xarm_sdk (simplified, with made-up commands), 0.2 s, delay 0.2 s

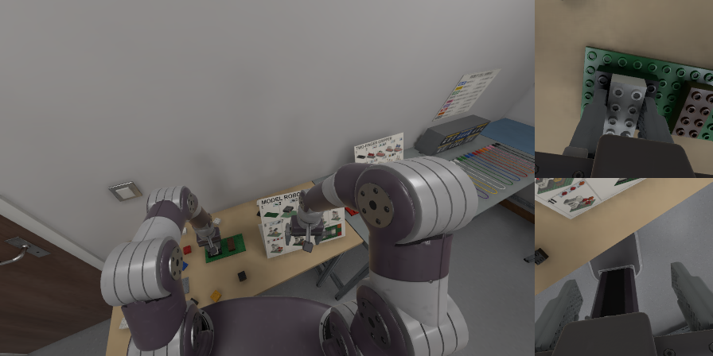R 325 -129 268, 0 0 -100, 0 -100 0, 94. L 413 249 43, 2 1 -100, 30 -95 0, 35. Base. Camera 23 -1 865, 72 -1 -69, -1 -100 0
right.set_servo_cartesian([325.1, -128.6, 267.9, 180.0, 0.1, 0.0])
right.set_gripper_position(850)
left.set_servo_cartesian([412.5, 249.4, 42.8, -179.8, -1.1, 17.5])
left.set_gripper_position(320)
base.move(0.0, 0.0, 0.0)

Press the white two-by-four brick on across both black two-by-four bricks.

right.set_servo_cartesian([325.4, -128.6, 267.6, 180.0, 0.1, 0.0])
left.set_servo_cartesian([412.4, 249.2, 47.1, -179.4, -1.2, 17.5])
left.set_gripper_position(448)
base.move(0.1, 0.2, 0.0)
